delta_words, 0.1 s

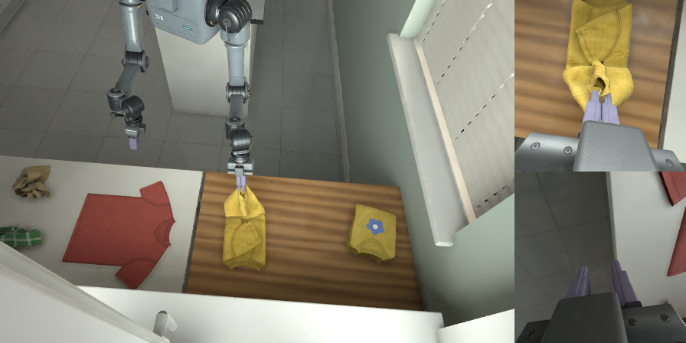R -483 1213 898, -17 97 -17, -4 -17 -98, 34. L -5 1152 656, 5 90 -44, -99 10 9, 5. Base. Camera 2093, 4 84 53, 100 -5 0

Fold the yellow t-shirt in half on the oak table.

R near 1 tipaway 0 L up 1 near 1 tipaway 0 open 2 B455479499
